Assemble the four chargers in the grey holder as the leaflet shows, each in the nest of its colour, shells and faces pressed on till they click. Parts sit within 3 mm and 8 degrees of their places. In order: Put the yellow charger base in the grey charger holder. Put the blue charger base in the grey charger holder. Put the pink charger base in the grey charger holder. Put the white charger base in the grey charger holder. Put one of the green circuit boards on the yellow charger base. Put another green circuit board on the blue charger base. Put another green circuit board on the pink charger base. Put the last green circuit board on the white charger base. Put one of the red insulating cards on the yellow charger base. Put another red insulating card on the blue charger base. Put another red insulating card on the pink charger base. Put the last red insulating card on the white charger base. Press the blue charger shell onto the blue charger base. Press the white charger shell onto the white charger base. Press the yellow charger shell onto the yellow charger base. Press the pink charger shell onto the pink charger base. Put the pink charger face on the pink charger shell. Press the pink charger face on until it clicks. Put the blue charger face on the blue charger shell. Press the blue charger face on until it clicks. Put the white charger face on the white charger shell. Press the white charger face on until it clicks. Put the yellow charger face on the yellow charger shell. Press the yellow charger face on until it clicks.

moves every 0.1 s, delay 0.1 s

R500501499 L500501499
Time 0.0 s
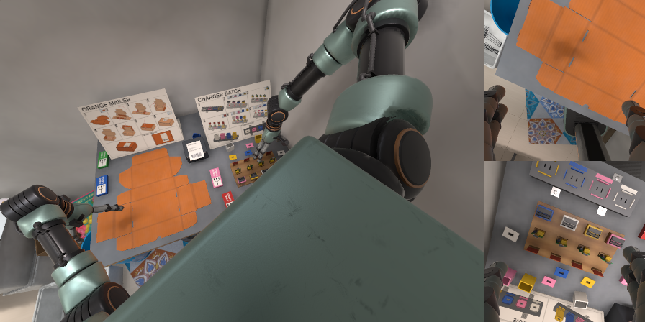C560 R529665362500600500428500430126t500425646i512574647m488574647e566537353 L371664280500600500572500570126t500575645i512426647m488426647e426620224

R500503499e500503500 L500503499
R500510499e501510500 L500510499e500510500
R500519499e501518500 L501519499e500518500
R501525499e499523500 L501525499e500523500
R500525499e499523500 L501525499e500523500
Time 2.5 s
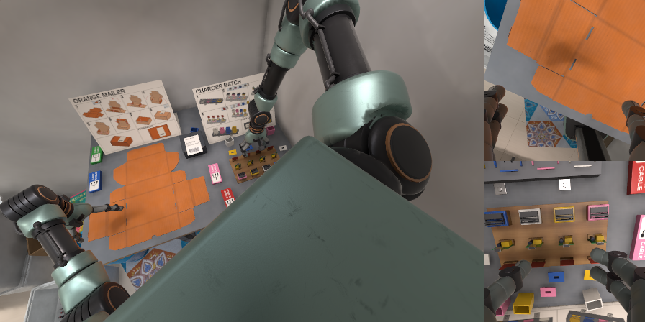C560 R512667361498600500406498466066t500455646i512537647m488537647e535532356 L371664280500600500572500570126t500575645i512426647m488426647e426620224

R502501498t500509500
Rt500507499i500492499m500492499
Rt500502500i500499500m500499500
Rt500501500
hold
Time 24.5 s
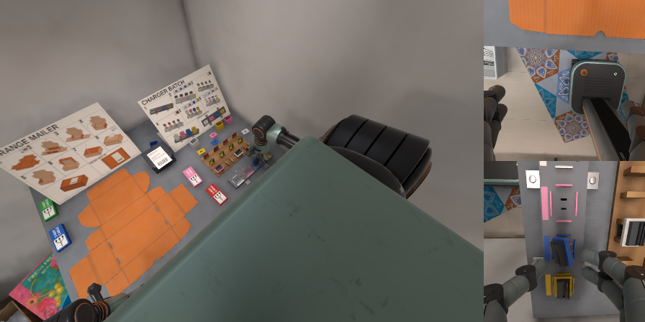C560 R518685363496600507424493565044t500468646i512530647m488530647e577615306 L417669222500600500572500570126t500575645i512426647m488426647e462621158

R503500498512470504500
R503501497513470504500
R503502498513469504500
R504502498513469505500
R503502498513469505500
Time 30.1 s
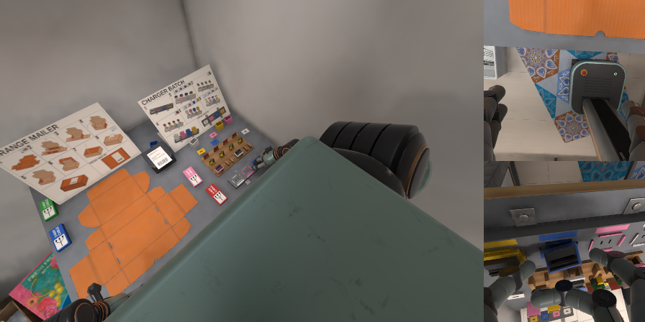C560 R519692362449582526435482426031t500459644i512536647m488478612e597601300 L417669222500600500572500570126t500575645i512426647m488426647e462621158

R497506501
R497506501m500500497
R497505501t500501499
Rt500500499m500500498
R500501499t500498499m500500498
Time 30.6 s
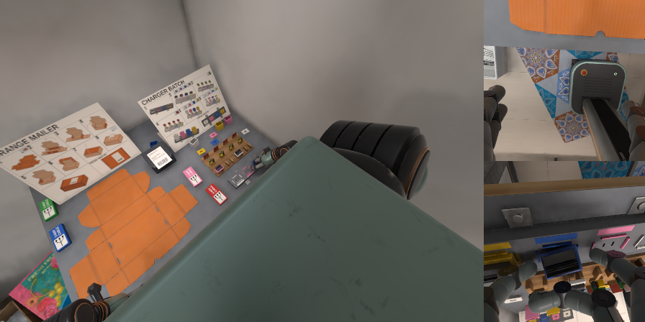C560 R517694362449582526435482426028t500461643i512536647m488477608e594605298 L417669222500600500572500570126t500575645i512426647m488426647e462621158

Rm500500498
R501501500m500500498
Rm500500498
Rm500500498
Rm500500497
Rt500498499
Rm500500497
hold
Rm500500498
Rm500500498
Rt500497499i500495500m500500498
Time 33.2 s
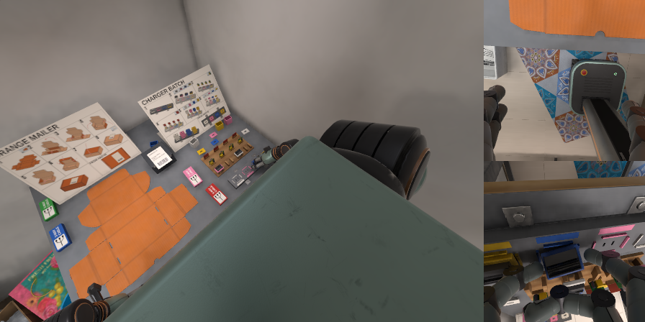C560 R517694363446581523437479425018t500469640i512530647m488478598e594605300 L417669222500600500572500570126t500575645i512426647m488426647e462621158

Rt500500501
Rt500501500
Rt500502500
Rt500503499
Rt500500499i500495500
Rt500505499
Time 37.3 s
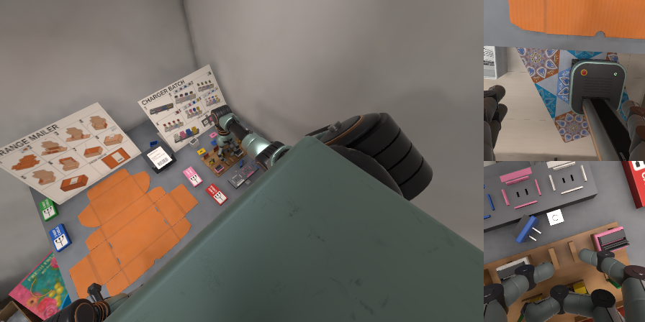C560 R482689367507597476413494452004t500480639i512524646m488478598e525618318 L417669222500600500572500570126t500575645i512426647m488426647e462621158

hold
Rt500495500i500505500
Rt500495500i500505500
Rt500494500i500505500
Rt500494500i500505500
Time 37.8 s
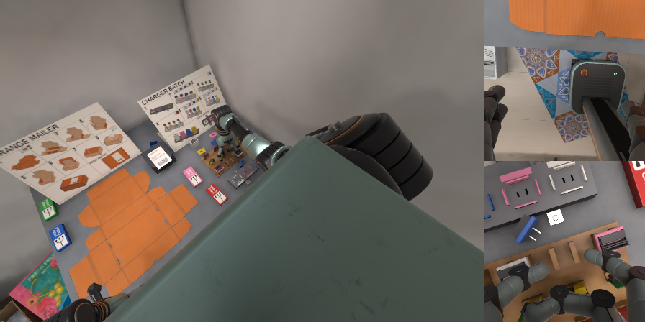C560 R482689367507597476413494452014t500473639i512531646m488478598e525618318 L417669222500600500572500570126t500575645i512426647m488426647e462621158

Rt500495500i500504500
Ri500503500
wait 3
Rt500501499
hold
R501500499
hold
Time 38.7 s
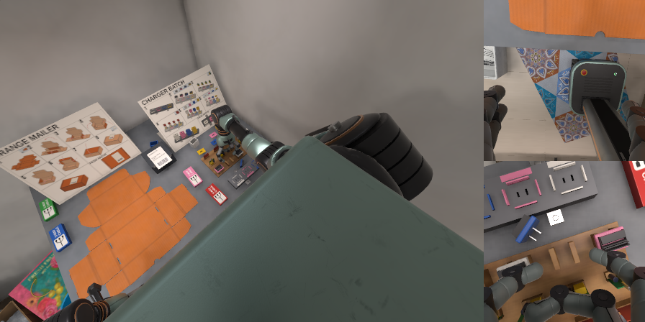C560 R482689367507597476413494452021t500469638i512536646m488478598e525618318 L417669222500600500572500570126t500575645i512426647m488426647e462621158

hold
hold
R511501499506500506500
R522502497513499512500
R531502495518499516500
R532501494519499518500
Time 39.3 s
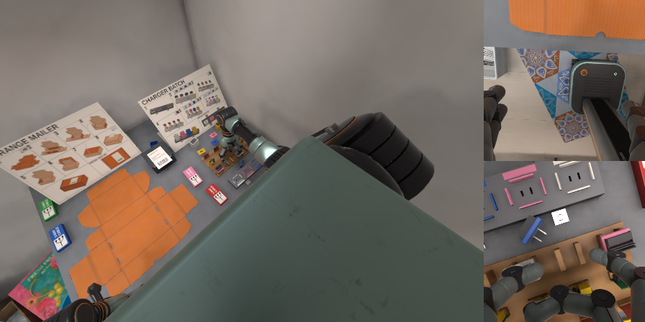C560 R487689366500599484413491451021t500469638i512536646m488478598e536622314 L417670222500600500572500570126t500575645i512426647m488426647e463621158

R531502494520499518500
R527505495518498517500
R519514496512499512500
R510522498
R504525500
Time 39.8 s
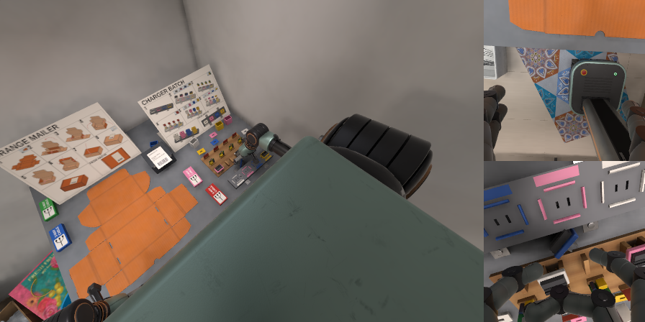C560 R499691365472595513418484445021t500469638i512536646m488478598e569621301 L417669222500600500572500570126t500575645i512426647m488426647e462621158

R501522501
R500514502501500500500
R501506504
R501501506
R500500506
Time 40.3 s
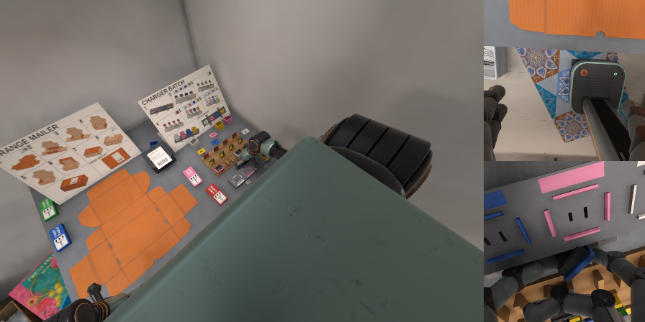C560 R500700366471594515418483445021t500469638i512536646m488478598e567622300 L417669222500600500572500570126t500575645i512426647m488426647e462621158

R499501506
R500501506
R500501506
R501500506
R501500506
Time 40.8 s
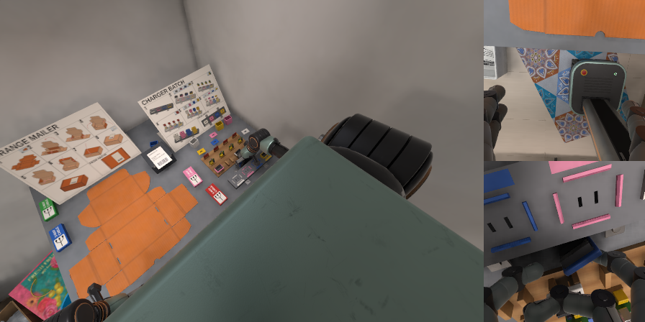C560 R500700369471595515418483445021t500469638i512536646m488478598e566622302 L417669222500600500572500570126t500575645i512426647m488426647e462621158

R501501506
R501501506
R502501505
hold
hold
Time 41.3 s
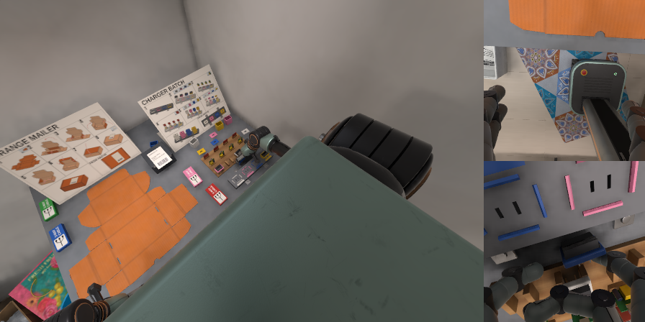C560 R501700372471595515418483445021t500469638i512536646m488478598e565621304 L417669222500600500572500570126t500575645i512426647m488426647e462621158

R498499498
R497496496
R497489496
R499482497
R503481495503500504500
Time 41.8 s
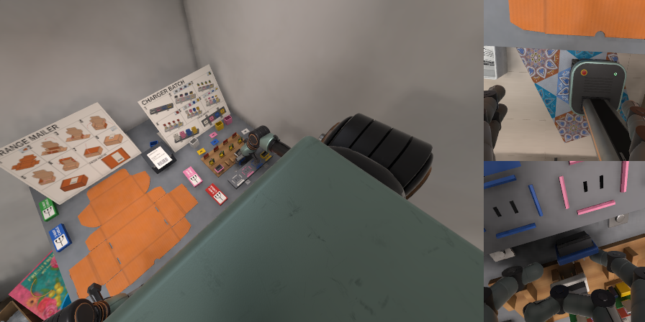C560 R500697371471595515418483445021t500469638i512536646m488478598e566621304 L417669222500600500572500570126t500575645i512426647m488426647e462621158

R506487491507500507500
R509495486512500512500
R509500483515500515500
R510503482517500516500
R508503484516500515500
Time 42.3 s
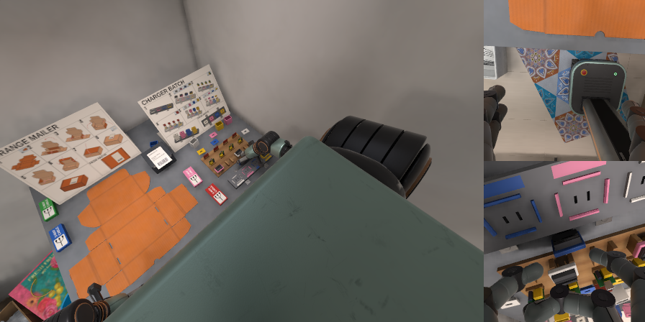C560 R503691367458586528421480442021t500469638i512536646m488478598e580616297 L417669222500600500572500570126t500575645i512426647m488426647e462621158

R505502490510500510500
R502501496504500504500
hold
hold
hold
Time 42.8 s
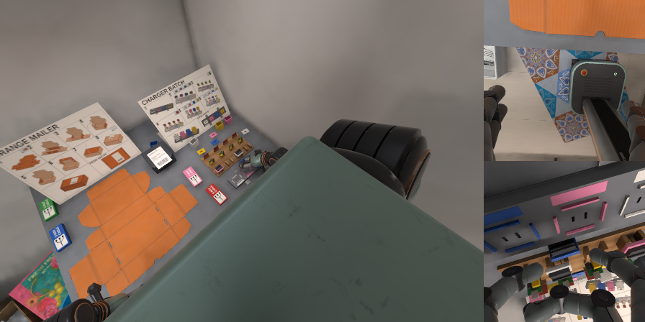C560 R505691363446574540424478439021t500469638i512536646m488478598e587613289 L417669222500600500572500570126t500575645i512426647m488426647e462621158

hold
R499505501503497504500
R498509503506494507500
R497511506505496505500
R495510507
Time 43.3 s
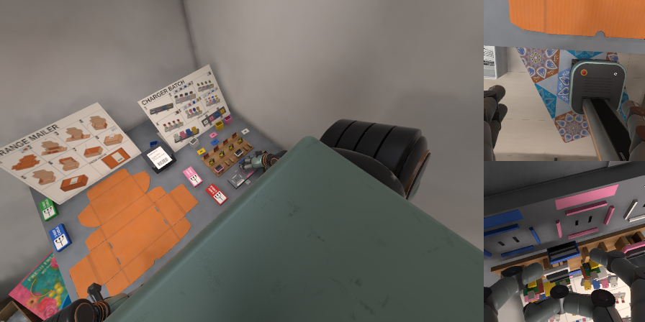C560 R504694363440569541429476434021t500469638i512536646m488478598e586614289 L417669222500600500572500570126t500575645i512426647m488426647e462621158

R495507504
hold
hold
hold
R499502500
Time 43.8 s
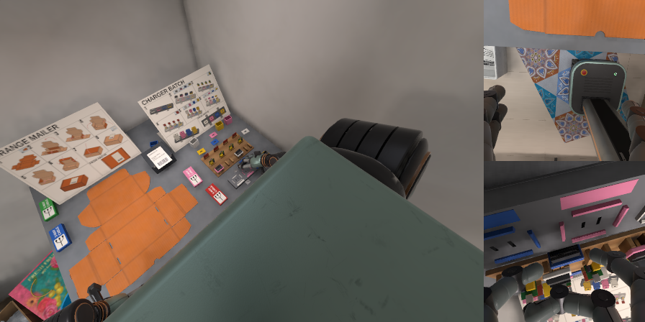C560 R502696365439568541429477434021t500469638i512536646m488478598e583616289 L417669222500600500572500570126t500575645i512426647m488426647e462621158

R497503501
R496504502
R497505502
R497505502
R497504502
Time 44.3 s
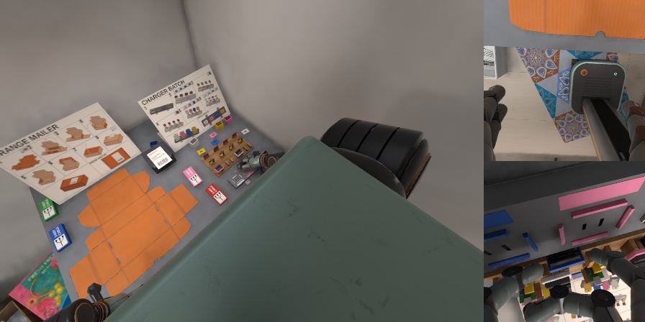C560 R501697366439568541429477434021t500469638i512536646m488478598e581618289 L417669222500600500572500570126t500575645i512426647m488426647e462621158

R498503501
hold
hold
Ri500495500
Rt500508499
hold
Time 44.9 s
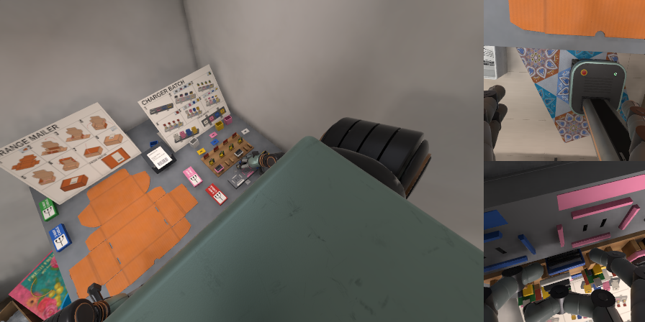C560 R500698366439568541429477434021t500469638i512535646m488478598e580618289 L417669222500600500572500570126t500575645i512426647m488426647e462621158

Rt500508499i500496500
Rt500505499i500496500
Rt500505498i500496500
Rt500505498
Rt500506498i500495500
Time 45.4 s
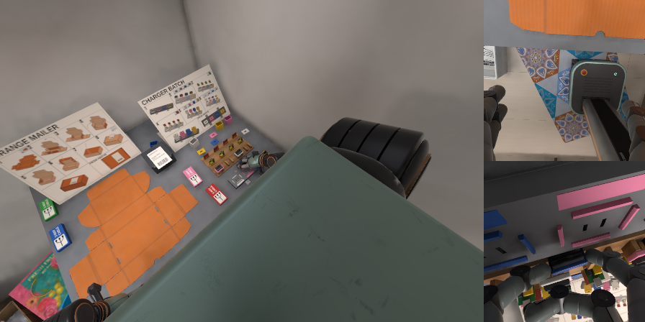C560 R500698366439568541429477434010t500477637i512531647m488478598e580618289 L417669222500600500572500570126t500575645i512426647m488426647e462621158

Rt500506498i500495500
hold
Rt500504499
hold
R500501500
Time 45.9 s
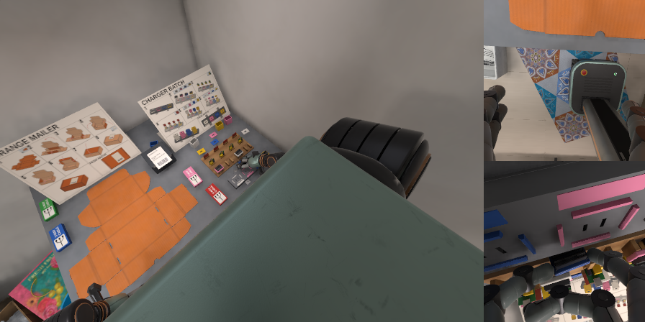C560 R500698366439568541429477434008t500481636i512533648m488478598e580618289 L417669222500600500572500570126t500575645i512426647m488426647e462621158

R500500500
R500499500
R500497500
R500497500499499500500
R498497499495499497500
R496497499490499493500
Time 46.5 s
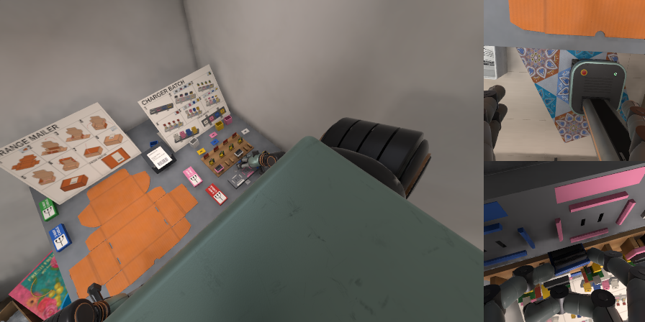C560 R500696366439568541429476434008t500481636i512533648m488478598e581618290 L417669222500600500572500570126t500575645i512426647m488426647e462621158

R495497500487499491500
R496498500487500491500
R496498500487500491500
R496498499486499491500
R495498500486499491500
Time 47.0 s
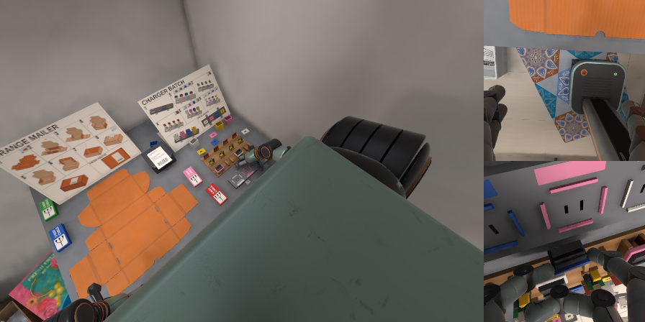C560 R499695365450583525426473438008t500481636i512533648m488478598e578618296 L417669222500600500572500570126t500575645i512426647m488426647e462621158

R495499499486499491500
R495499499486499491500
R496498499487499491500
R497499500492499494500
hold
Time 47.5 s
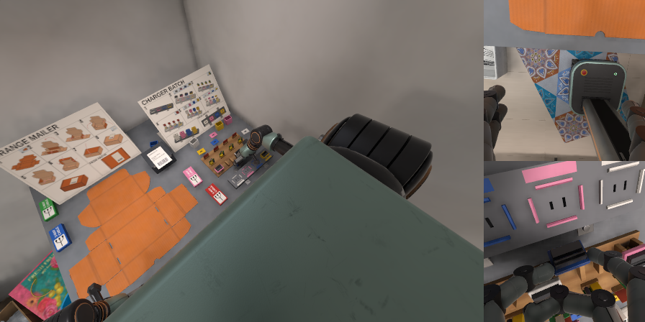C560 R497694365464593503422471444008t500481636i512533648m488478598e568620304 L417669222500600500572500570126t500575645i512426647m488426647e462621158

R500501499
hold
R500500499499500499500
R496500498496501495500
R491499497492501492500
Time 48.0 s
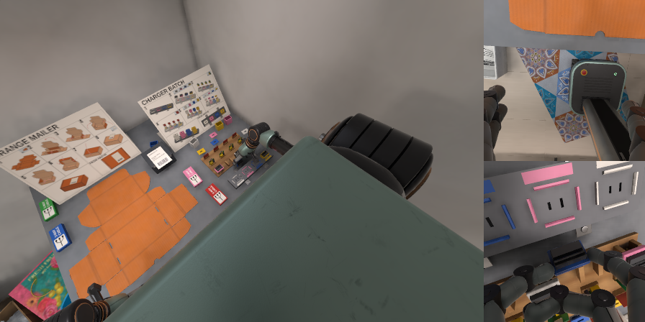C560 R496694364466594499422472444008t500481636i512533648m488478598e566621306 L417669222500600500572500570126t500575645i512426647m488426647e462621158

R489499497489501489500
R488498497489500488500
R488498497489500488500
R489499497489501489500
R488499500490501490500
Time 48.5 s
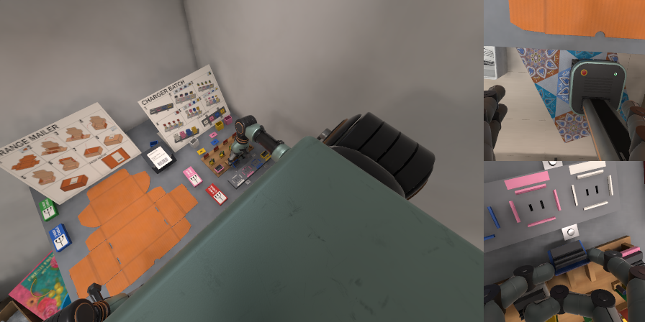C560 R492693362483597483417477450008t500481636i512533648m488478598e549623310 L417669222500600500572500570126t500575645i512426647m488426647e462621158

R487500503490500490500
R485501508490500490500
R485502512491500491500
R487502513492500492500
R489502511493500493500
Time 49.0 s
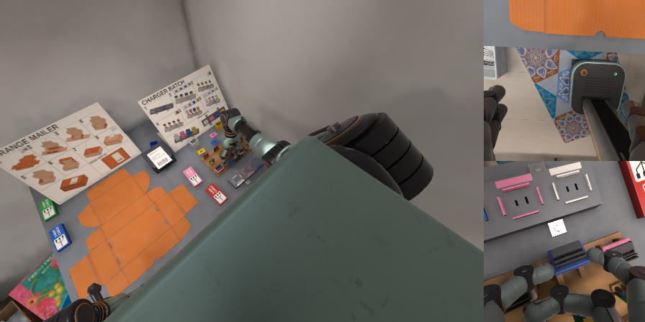C560 R485693365500594466413483454008t500481636i512533648m488478598e528617321 L417669222500600500572500570126t500575645i512426647m488426647e462621158

R493501506496500495500
hold
hold
R502501500500500500500
hold
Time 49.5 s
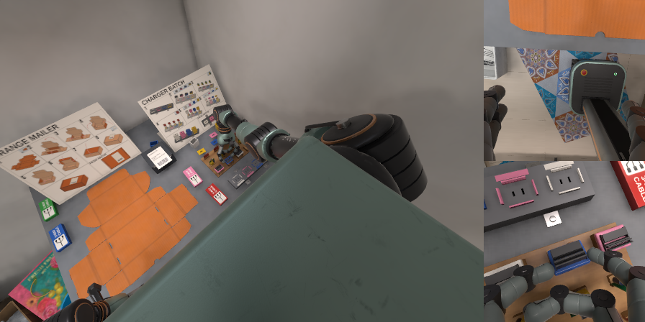C560 R482693367507591460412486455008t500481636i512533648m488478598e516608329 L417669222500600500572500570126t500575645i512426647m488426647e462621158

hold
hold
R500502499
R501504499
R500505500
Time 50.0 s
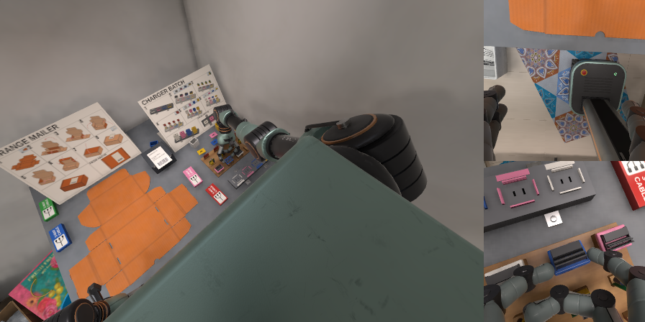C560 R482694367507591460412486455008t500481636i512533648m488478598e515608329 L417669222500600500572500570126t500575645i512426647m488426647e462621158

R499505501
R498504501
R500504501
R500504501t500495502
R501501500t500493503
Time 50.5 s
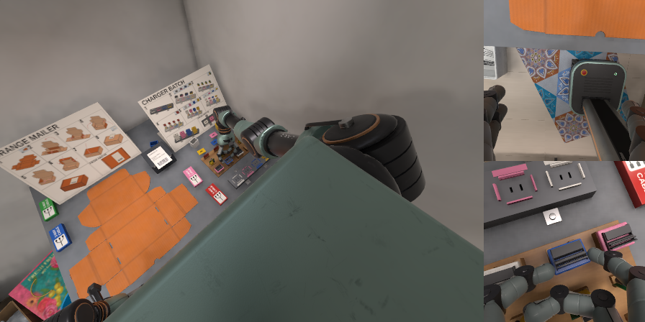C560 R482695368507591460412487455007t500481636i512534648m488478598e513605331 L417669222500600500572500570126t500575645i512426647m488426647e462621158

Rt500492503
Rt500493502
hold
hold
hold
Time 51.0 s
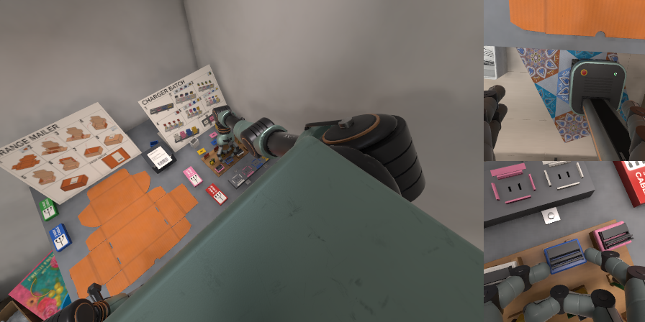C560 R481695368507591460412487455011t500476638i512530648m488478598e513605331 L417670222500600500572500570126t500575645i512426647m488426647e462621158

Rt500499500i500505500
Rt500500499i500507501
Rt500498499i500507501
Ri500507500
R503502500
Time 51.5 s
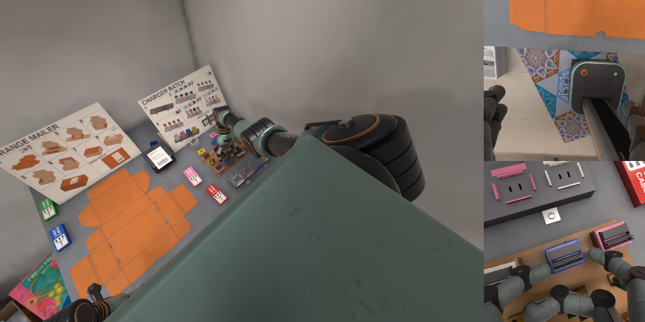C560 R481695368507591460412487455012t500477637i512536648m488478598e513605331 L417669222500600500572500570126t500575645i512426647m488426647e462621158

Rt500496500i500504499
Rt500495500
Rt500495501i500502500
hold
Rt500496502
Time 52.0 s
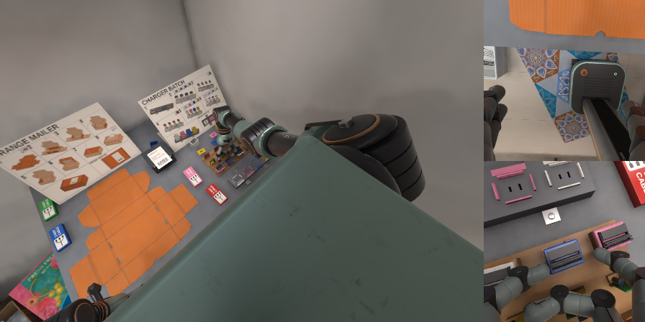C560 R481695368507591460412487455017t500476636i512541648m488478598e513605331 L417669222500600500572500570126t500575645i512426647m488426647e462621158

Rt500497502
Rt500498502
Rt500499501
Rt500500501
R503500500t500500499
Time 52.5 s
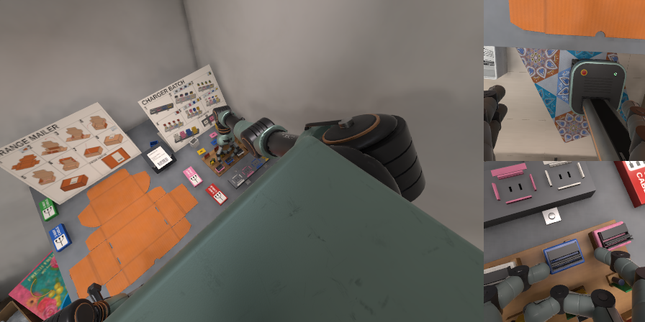C560 R481695368507591460412487455017t500476637i512542648m488478598e513605331 L417669222500600500572500570126t500575645i512426647m488426647e462621158

R502498500t500498499
R502495500t500497499
R501491500
R501488499t500499500
R500484499t500501500i500501499
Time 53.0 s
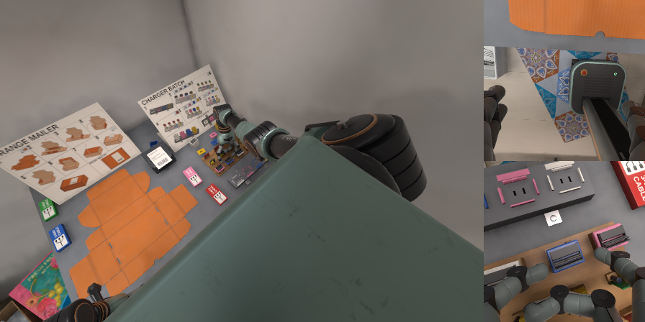C560 R482692368507591460412487455018t500474636i512542648m488478598e516608329 L417669222500600500572500570126t500575645i512426647m488426647e462621158

R501486499t500502501
hold
hold
hold
hold
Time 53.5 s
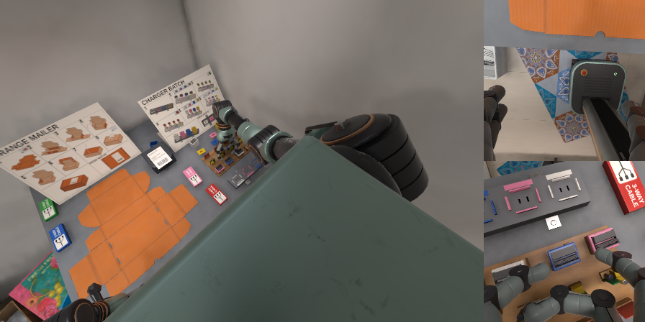C560 R482688368507591460412486455017t500476637i512542647m488478598e519610328 L417669222500600500572500570126t500575645i512426647m488426647e462621158

R500498498505514498500t500473509i500495500m500534541
R501497497509528496500m500556549
R503496495511536495500i500495500m500553539
R503496496511536495500t500490500i500495499
R502497495511537495500t500494500i500496500m500513502
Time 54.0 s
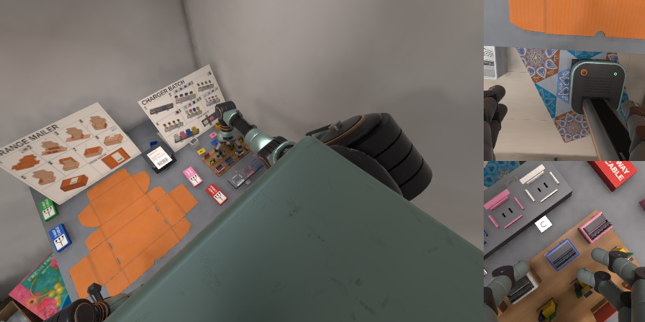C560 R482686367498596471401495490065t500450646i512538647m488526646e527616322 L417669222500600500572500570126t500575645i512426647m488426647e462621158

R501499495511536496500t500498499i500497500
R501501494511537496500t500508499
R501503494511536495500t500515500
R500504495511536495500t500514500
R500504496511535495500t500507500
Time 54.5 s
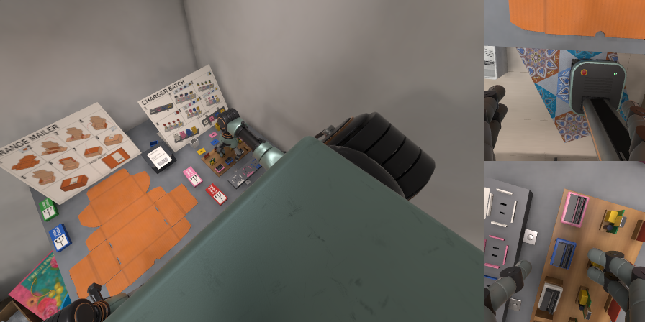C560 R482686365495600493414499551060t500457646i512534647m488534647e537624310 L417669222500600500572500570126t500575645i512426647m488426647e462621158

R500503497507522497500t500506499i500494499m500494499
Rt500503500i500499500m500501500
R501501500500501500500t500506499i500496499m500496499
R501501500t500502500i500503500m500503500
R501502500t500503500i500496500m500496500
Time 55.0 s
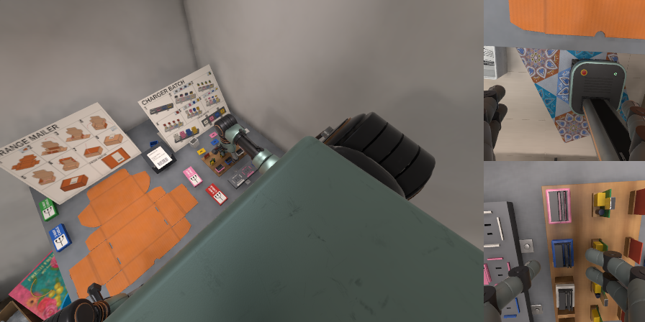C560 R483687365498600503430497572049t500465645i512531646m488531646e537626304 L417669222500600500572500570126t500575645i512426647m488426647e462621158

R500509499t500510501i500489501m500489501
R500516499t500511500
R500517499t500512500i500488500m500488500
R500513499t500512500i500494500m500494500
R500508500t500505500i500494500m500494500
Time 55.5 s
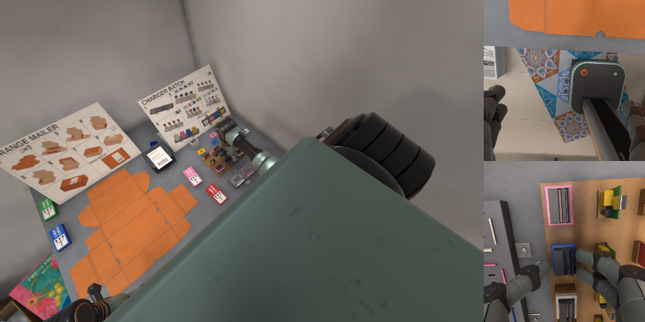C560 R483692365498600502430497572025t500478645i512519647m488520647e536626304 L417669222500600500572500570126t500575645i512426647m488426647e462621158

Rt500505500i500496500m500495500
Rt500502499i500498499m500498499
Rt500506498i500496498m500496498
Rt500507497i500495498m500495498
R501502499t500508497i500494498
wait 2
R501500499
R501497499
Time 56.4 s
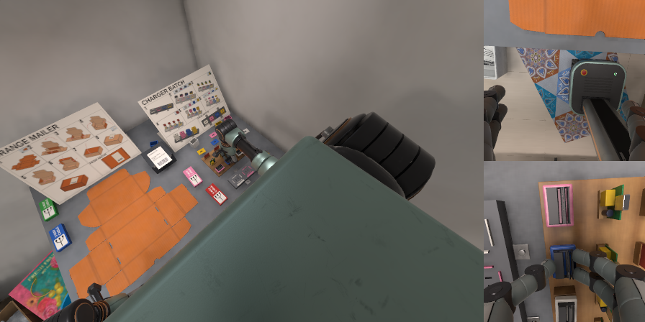C560 R482693365498600503430496571017t500482645i512516646m488517646e536626304 L417669222500600500572500570126t500575645i512426647m488426647e462621158

R500494500
R500492500
R500494500
hold
hold
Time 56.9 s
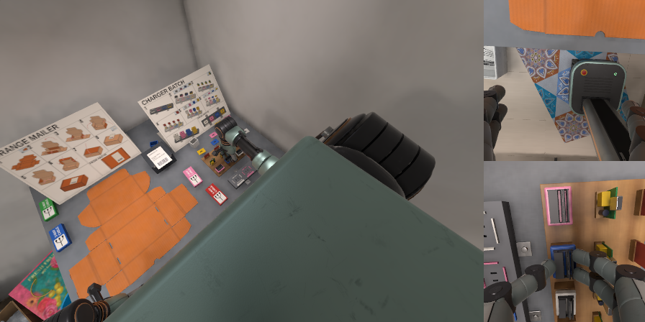C560 R482690365498600502430497572017t500482645i512516646m488517646e536626304 L417669222500600500572500570126t500575645i512426647m488426647e462621158

hold
R501496499
R501492499
R501487500
R502485500
R509486499
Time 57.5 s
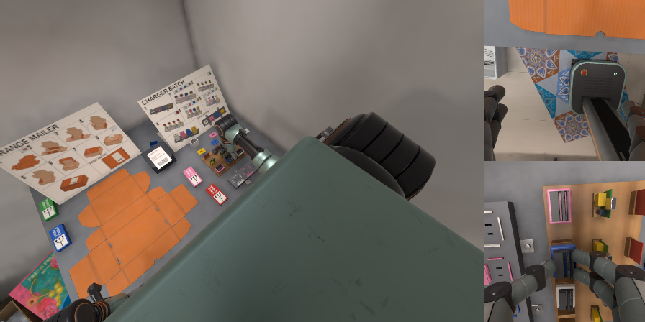C560 R483686365498600502430497572017t500482645i512516646m488517646e537626304 L417669222500600500572500570126t500575645i512426647m488426647e462621158

R518489498
R532494498500500501500
R544499498501500501500
R551501497501500501500
R551502497
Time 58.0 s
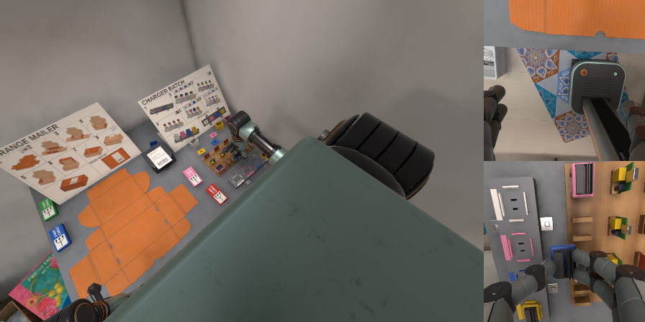C560 R497682364497600504430495571017t500482645i512516646m488517646e551625305 L417669222500600500572500570126t500575645i512426647m488426647e462621158

R548504497500500502500
R544509498
R530516498501501501500
R515521499
R504515499500500500500
